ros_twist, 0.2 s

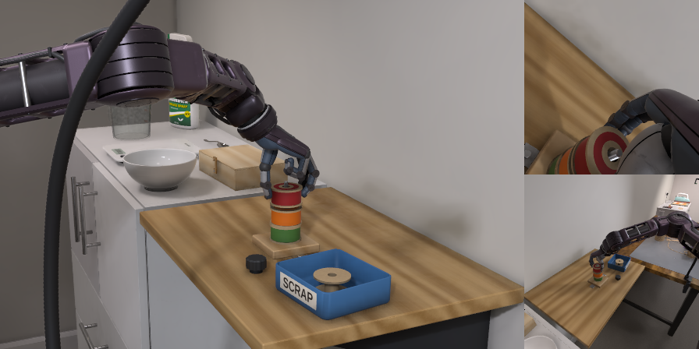R 602 -100 98, 1 -1 -100, 100 4 1, 44, tips 13 9 105, 20 65 105, 5 66 106, -9 35 47, -18 35 43. Base. Camera 227 -1186 439, 28 92 -26, 96 -29 0

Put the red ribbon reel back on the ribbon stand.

twist: {linear: {x: 0.000, y: -0.002, z: -0.014}, angular: {x: 0.00, y: 0.00, z: 0.00}}
gripper: {position: 0.031}
thumb: {thumb_x: -0.004, thumb_y: -0.051, thumb_z: 0.005}
index: {index_x: 0.004, index_y: 0.025, index_z: 0.004}
middle: {middle_x: 0.000, middle_y: 0.028, middle_z: 0.006}
ring: {ring_x: 0.000, ring_y: 0.000, ring_z: 0.000}
little: {little_x: 0.000, little_y: 0.000, little_z: 0.000}
cmd_vel: {linear: {x: 0.000, y: 0.000}, angular: {z: 0.00}}
